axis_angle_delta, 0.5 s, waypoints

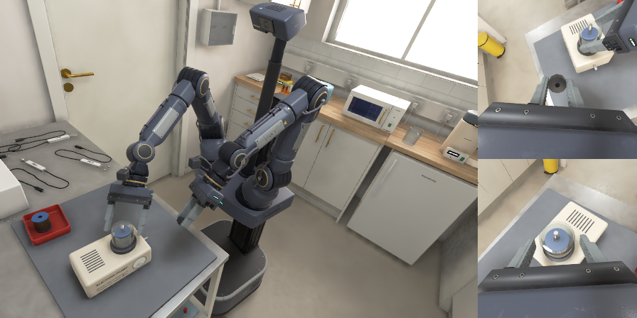R 600 130 138, 47 54 -70, 75 -66 0, 79. L 474 234 203, 69 6 -72, -24 -92 -30, 31. Base. Camera 750 635 755, -62 -56 -55, -75 64 18

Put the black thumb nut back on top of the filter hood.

right position: -5.6 -10.5 5.5; rotation: -0.73 -0.48 -0.49 11.8
left position: 5.8 -4.2 1.0; rotation: 0.11 0.87 -0.47 21.0; gripper: 0.0
base: 0.0 0.0 0.0
